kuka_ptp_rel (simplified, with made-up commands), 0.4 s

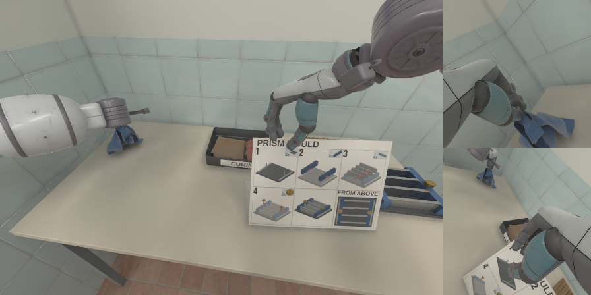R joints 133 60 -89 133 86 -66 39, 554 -106 342, -1 0 -100, 78 63 0, 26, tips 22 34 153, 30 81 154, 6 81 154. L joints 113 65 -100 104 20 -82 98, 815 522 184, 32 35 -88, -61 -63 -48, 0, tips 20 -49 154, 33 -61 155, 6 -61 155. Torso joints 461. Base. Head 6 40. Camera 210 8 589, 76 7 -64, 10 -100 0

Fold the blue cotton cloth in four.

R: PTP_REL {A1 -0.06, A2 0.06, A3 -0.03, A4 0.03, A5 -0.03, A6 0.05, A7 -0.02}
R: GRIP(26.8)
L: PTP_REL {A1 5.21, A2 1.92, A3 3.52, A4 3.66, A5 11.54, A6 -0.13, A7 -9.56}
L: GRIP(0.6)
